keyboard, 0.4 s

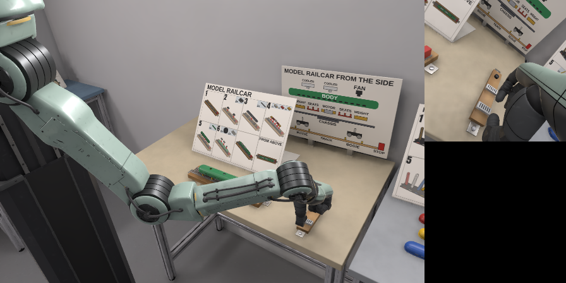R 201 669 663, 2 100 2, 65 -3 76, 15, tips 22 33 128, 23 80 130, 8 53 89, -14 49 80. Base. Camera 723, -6 51 86, 99 12 0

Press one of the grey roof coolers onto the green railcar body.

> d1 f6 w12 q1
